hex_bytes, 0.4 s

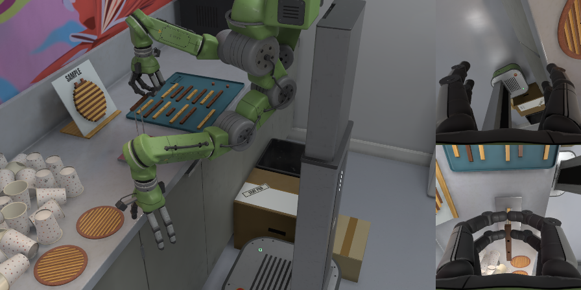R -261 745 1427, 0 100 1, 92 0 -40, 0, tips 18 -8 130, 18 5 130, -18 10 131, -18 -12 131. L -206 897 929, 0 100 0, -60 0 80, 126, tips 18 74 147, 18 -74 147, -18 -74 147, -18 74 147. Base. Camera 940, -2 56 83, 100 3 0

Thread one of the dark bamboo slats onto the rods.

78487380D800800800FF18008008008008008008008008008008008007FE8057FE800800800000800800800800800800800800800800800800800800800
